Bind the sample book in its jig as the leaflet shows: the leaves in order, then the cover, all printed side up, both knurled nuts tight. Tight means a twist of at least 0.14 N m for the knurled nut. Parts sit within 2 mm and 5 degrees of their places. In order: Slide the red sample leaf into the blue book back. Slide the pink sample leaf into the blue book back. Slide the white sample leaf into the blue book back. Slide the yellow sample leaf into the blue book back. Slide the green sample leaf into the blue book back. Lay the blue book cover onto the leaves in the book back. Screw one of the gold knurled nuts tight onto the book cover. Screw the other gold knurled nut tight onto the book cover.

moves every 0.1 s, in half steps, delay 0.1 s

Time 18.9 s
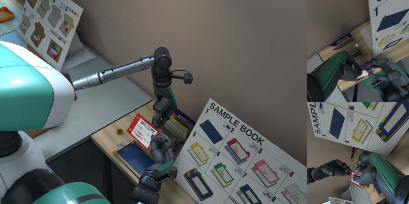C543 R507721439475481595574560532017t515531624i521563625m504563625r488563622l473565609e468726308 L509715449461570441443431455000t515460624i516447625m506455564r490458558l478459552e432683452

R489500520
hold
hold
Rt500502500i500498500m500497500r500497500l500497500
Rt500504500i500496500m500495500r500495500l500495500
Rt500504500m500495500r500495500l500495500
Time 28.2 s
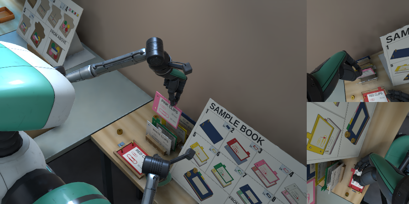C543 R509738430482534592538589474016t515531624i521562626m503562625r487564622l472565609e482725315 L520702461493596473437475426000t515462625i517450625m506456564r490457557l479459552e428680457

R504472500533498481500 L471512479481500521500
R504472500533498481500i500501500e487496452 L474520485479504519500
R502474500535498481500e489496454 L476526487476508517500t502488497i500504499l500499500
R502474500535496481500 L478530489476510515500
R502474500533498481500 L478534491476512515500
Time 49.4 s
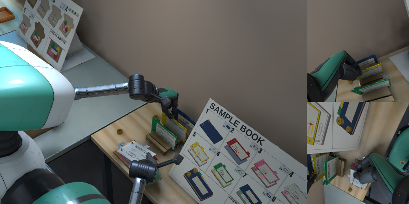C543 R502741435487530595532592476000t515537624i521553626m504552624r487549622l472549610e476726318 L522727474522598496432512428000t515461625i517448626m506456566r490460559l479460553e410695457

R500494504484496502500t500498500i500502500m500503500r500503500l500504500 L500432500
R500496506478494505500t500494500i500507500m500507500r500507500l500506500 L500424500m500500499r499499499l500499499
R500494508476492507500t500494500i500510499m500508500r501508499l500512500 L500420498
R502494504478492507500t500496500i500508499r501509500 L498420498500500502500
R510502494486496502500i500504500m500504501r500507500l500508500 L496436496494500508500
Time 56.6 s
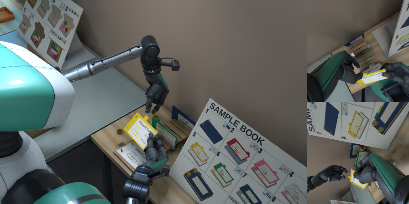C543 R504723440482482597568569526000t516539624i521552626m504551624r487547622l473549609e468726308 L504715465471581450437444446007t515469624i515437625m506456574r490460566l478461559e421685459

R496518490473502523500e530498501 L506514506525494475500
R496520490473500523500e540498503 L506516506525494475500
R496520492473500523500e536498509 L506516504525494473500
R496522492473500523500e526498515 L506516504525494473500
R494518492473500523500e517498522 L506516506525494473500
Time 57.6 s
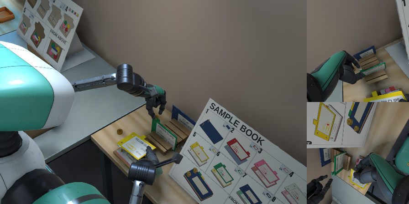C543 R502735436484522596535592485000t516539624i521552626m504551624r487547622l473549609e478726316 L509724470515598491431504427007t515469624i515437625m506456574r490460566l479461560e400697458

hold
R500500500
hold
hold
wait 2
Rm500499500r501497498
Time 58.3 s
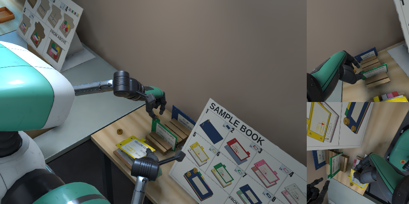C543 R502736435483525595532593481000t516539624i521552626m504551624r487547622l473549609e478726317 L509724470519598494432509427007t515469624i515437625m506456574r490460566l479461560e399697458

hold
hold
R504506500500498496500r500499499 L500512500
R506514498500496494500 L500526500
R506514498500496494500 L500534500e494504498
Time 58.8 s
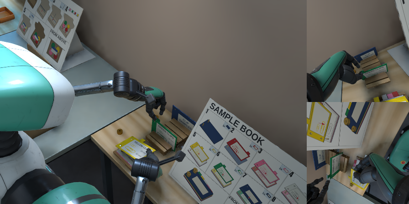C543 R503737435483526595535592482000t516539624i521552626m504551625r488547621l473549609e478726317 L509727470519598494432509427007t515469624i515437625m506456574r490460566l479461560e399698457

R502510500 L500530500
R500508500
R498510500 L498506500t500498500i500502500
R498512498500502500500 Lt500496500i500504500
R498512498 Lt500496500
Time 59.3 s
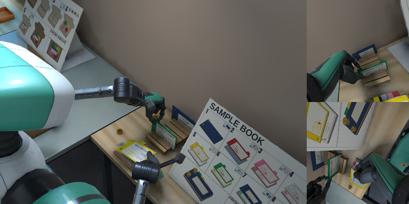C543 R503740435482526595536592482000t516539624i521552626m504551625r488547621l473549609e478726316 L509731470519598494432509427005t515467624i516439625m506456574r490460566l479461560e398698457

R498508498 Lt500496500i500504500
Lt500496500i500504500
Lt500496500i500504500
Lt500496500i500505500
Lt500496500i500505500
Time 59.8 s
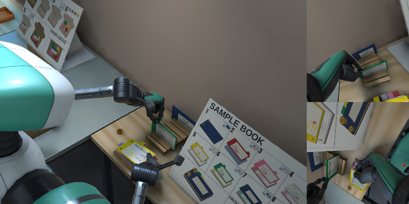C543 R503741435483526595536592482000t516539624i521553626m504551625r488547621l473549609e477726315 L509731470519598494432509427000t515461624i516445626m506456574r490460566l479461560e398698457

Lt500496500i501505500
Lt500498499i500503499
Lt501494498i501507497m500500498r500500498l500500498
R500498500 Lt501493497i501506497m500500497r500500497
R502490500 Lt501488497i501507498m500500497l501500497
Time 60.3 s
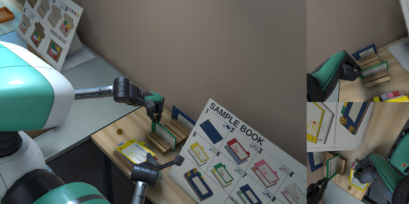C543 R503741435483526595536592482000t516539624i521553626m504551625r488547621l473549609e477726315 L509731470519598494432509427000t515462625i517450625m506456572r490460565l479461558e398698457

R502482500 Lt501489497i501505498m500500497r500500497
R502478500500498500500 Lm500500497r500500497l501500498
R500480500 Li501507498m500500497l500500498
R500488500 Lm500500497r500500497l500500498
hold
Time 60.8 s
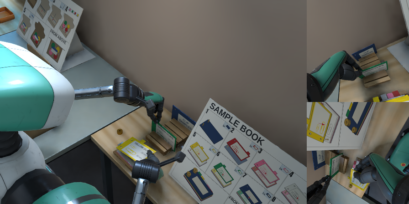C543 R503737435482526595536592482000t516539624i521553626m504551625r488547621l473549609e478726316 L509731470519598494432509427000t515461625i517449626m506456568r490460561l479461555e398698457

Lm500500497r500499498l500499498
hold
hold
R500500502498502500500 Lr500499499l500499499
R502502502496502498500t500510496r500499500
R502502502496502496500
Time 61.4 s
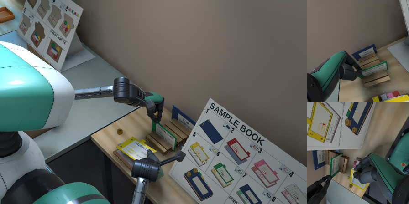C543 R503737435483527595536591480000t516539624i521553626m504551625r487547621l473549609e478726317 L509731470519598494432509427000t515460625i517448626m506456565r490459558l478459552e398698457

R500504500496504496500e506500502 Lr500499499
R500504500
R500506500
R500508500
R498512498
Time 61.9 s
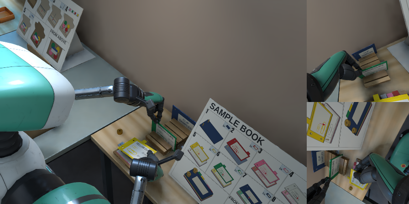C543 R503739435485529594538590478000t516539624i521552626m504551625r487548622l473549609e479726318 L509731470519598494432509427000t515460625i517448626m506456565r490458557l478459552e398698457

R498514498
R498512498500502500500
hold
R500502500
hold
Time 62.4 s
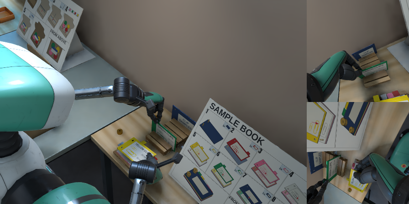C543 R503741435486529595537590478000t516539623i521552626m504551625r487548622l473549609e478726317 L509731470519598494432509427000t515460625i517448626m506456565r490458557l478459552e398698457

R500500500
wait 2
R500490500
R502482500500498500500
R502478500
R502482500t499510497m500498499r501497499 Lt502490497i501507498m500499499
R500488500
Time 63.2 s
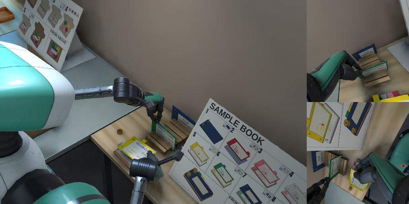C543 R503738435485529594538590478000t515539624i521552626m504551625r487548622l473549609e479726318 L509731470519598494432509427000t515460625i517448626m506456565r490458557l478459552e398698457

hold
hold
hold
hold
R500502500496498500500
R498504500492496500500
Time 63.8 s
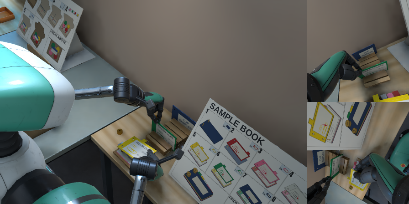C543 R503737435485530594538590477000t515539624i521552626m504551624r488547622l473549609e479726318 L509731470519598494432509427000t515460625i516448626m506455564r490458557l478459552e398698457

R498504500
R498506500
R498510500
R498512498
R500512498
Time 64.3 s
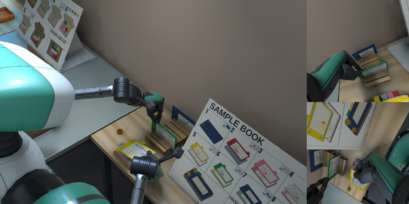C543 R503739435483533593538589476000t515539624i521552626m504551624r488547622l473549609e479726319 L509731470519598494432509427000t515460625i516448626m506455564r490458557l478459552e398698457

R500512498500502500500
R500508500
hold
hold
hold
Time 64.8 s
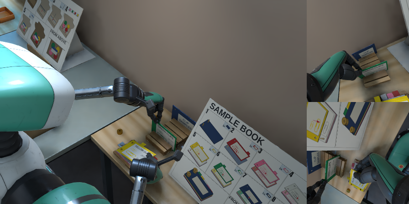C543 R503741435484533593538589475000t515539624i521552626m504551624r488547622l473549609e479726318 L509731470519598494432509427000t515460625i516448626m506455564r490458557l478459552e398698457

hold
Rt500505499i500496499m500499500r500499499 L500488500
R500498500498500500500t500501500i500499500m500499500r500499500 L500476500
R500496500496500502500t500499500i500501500m500501500r500501500l500501500 L500464500
R500496502492500504500t500499500i500502500m500502500r500502500l500502500 L500458500
R500496504488500506500t500498500i500502500m500503500r500503500l500503500 L498454500498500502500
R502496504482498509500t500497500i500503500m500504500r500503500l500504500 L496458498494502506500
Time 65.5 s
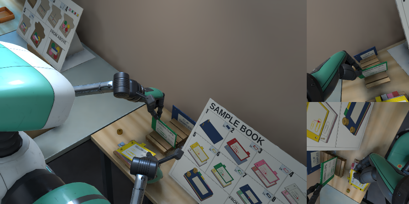C543 R503741435484536592536589472001t516537624i521554626m504552625r487548622l473550609e479726321 L509723470519598494432509427000t515460625i516448626m506455564r490458557l478459552e400696458

R502496504480498511500t500493499i500509499m500509500r500512500l500511500 L494472496488502512500
R504496502480500511500t500495500m500509501r501509500l500514500e521490535 L492486496484502514500
R508504494i500506500r500508499l500510500 L492494498484504516500
R516508484494500502500r500506500l500505500 L492498498484504516500
R521510475m500501500 L492498496484504516500
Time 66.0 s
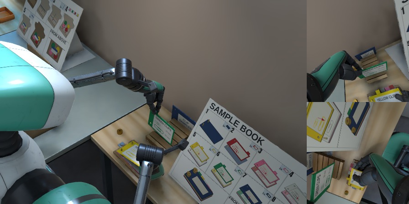C543 R504741435481547586530587460017t515531624i521563625m504562626r488560621l473565609e483724326 L507719469508598483430493429000t515460625i516448626m506455564r490458557l478459552e404693460

R523502473502500500500 L490498496484504516500
R517494479508498496500e515500466 L490496496484504516500
R510486488516498492500e513500460 L492498496484504516500
R506482496524498487500e501502456 L492498496484502516500
R504476498530498483500 L492498498484502514500
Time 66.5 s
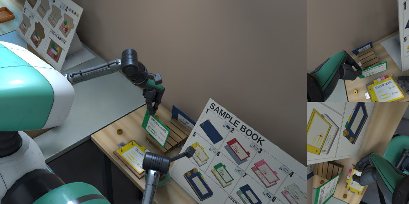C543 R508740430481543588532588464017t516531624i521563626m504563625r488564622l473565609e485724320 L504718468494595471430475433000t515460625i516448626m506455564r490458557l478459552e408691460

R504472500531498481500 L492498496484504514500
R502474500533498481500 L490498496484504516500
R502474500533496481500 L490500496482504517500
R502474500533496481500 L492498496482504517500
R504474500534498483500 L492500498484504516500
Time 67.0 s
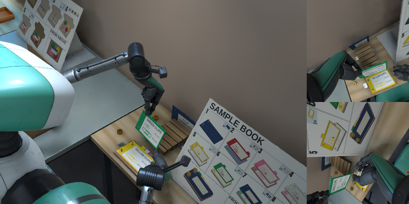C543 R509734430483520596547588490017t515531624i521563626m504563625r488564622l473565609e481725309 L502718466481588458433456440000t515460625i516448626m506455564r490458557l478459552e414688460

R504474500534498483500 L492500496484504516500
R504474500531498481500e495494466 L490500496484502516500
R502474502531496481500 L490498496484502516500
R502476502534496483500 L492500498486504514500
R504476502532498483500 L492500498488504512500
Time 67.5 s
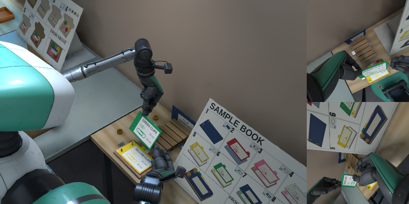C543 R510725431481493598561577518017t515531624i521563626m504563625r488564622l473565609e479724299 L498717465466577445440438450000t515460625i516448626m506455564r490458557l478459552e421685459

R504480500528498485500 L494500498490502510500
R502484500520498489500 L496498498492502508500
L498500498
R500496500504500498500
hold
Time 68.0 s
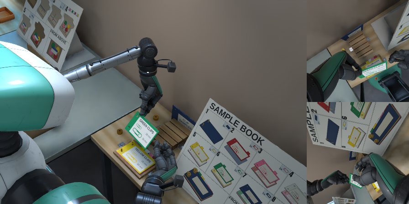C543 R511721431478477595567567531017t515531624i521563626m504563625r488564622l473565609e479723297 L497717464460570441443430456000t515460625i516448626m506455564r490458557l478459552e423683458

hold
hold
R490502512504502498500
R483506527508504496500
R477506535
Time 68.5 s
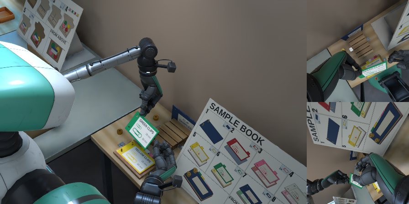C543 R509721434479475594569565533017t515531624i521563626m504563625r488564622l473565609e476724300 L497717464460570441443430456000t515460625i516448626m506455564r490458557l478459552e423683458

R479502535504502498500
R483498533
R487498526
R492498516
hold
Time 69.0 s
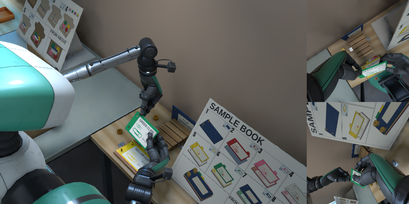C543 R505721441479473594570563533017t515531624i521563626m504563625r488564622l473565609e471726308 L497717464460570441443431456000t515460625i516448626m506455564r490458557l478459552e423683458

hold
Rt500503500i500496500m500497500r500497500l500497500
Rt500505500i500494500m500495500r500494500l500494500
Rt499505500i500493500m500495500
Rt499505500i500493500m500495500r500494500l500494500
Rt500505500i500493500m500495500r500494500l500494500
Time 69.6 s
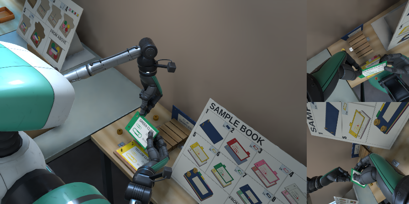C543 R505721441479473594570563533007t515535624i521557626m504558626r488558622l472560609e471726308 L497717464460570441443431456000t515460625i516448626m506455564r490458557l478459552e423683458

Rt500505500i500494499m500494500r500494500l500494500
Rt500505500m500495500
Rt500504498i500495498m500500499r500494499l500494500
Rt501509497i499494498m500500499
Rt502513495i499491497m500499498r500496500
